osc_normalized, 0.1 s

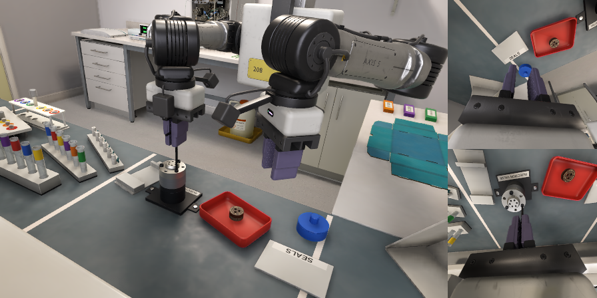R 661 30 165, 0 0 -100, -9 100 0, 3. L 682 247 189, 0 0 -100, -68 -73 0, 24. Base. Camera 1070 363 414, -78 -43 -46, -51 86 6

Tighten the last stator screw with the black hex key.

[0.000, 0.000, 0.000, 0.000, 0.001, -0.304, 1.00, 0.000, 0.000, 0.000, 0.000, 0.000, 0.000, 0.49, 0.000, 0.000, 0.000]
